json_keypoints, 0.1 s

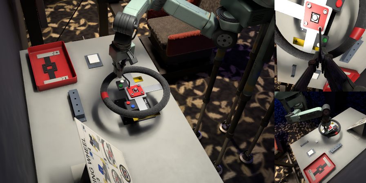R 759 73 1006, 5 -13 -99, 95 31 1, 4. Base. Camera 1033 967 1844, -26 -65 -71, -94 33 4
{"arm": {"points": [753.0, 87.9, 1125.3, 747.3, 69.0, 1006.3, 769.8, 76.2, 1006.4]}, "base": [0.0, 0.0, 0.000]}

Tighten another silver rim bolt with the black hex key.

{"arm": {"points": [733.9, 86.8, 1125.7, 721.8, 70.8, 1006.9, 741.8, 69.3, 1006.8]}, "base": [-0.1, 0.0, 0.000]}
